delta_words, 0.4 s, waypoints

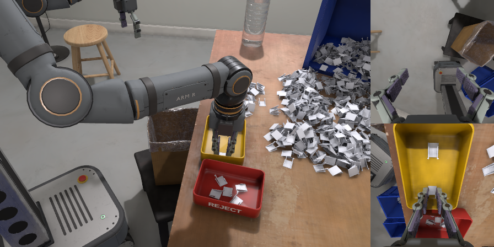R 90 562 504, 0 100 1, 98 0 -17, 18. L -225 525 1113, 0 100 0, 57 0 -82, 106. Camera 1339, -1 68 73, 100 1 0

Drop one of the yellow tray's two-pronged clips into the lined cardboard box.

R up 50 close 2 L right 0 tipaway 0
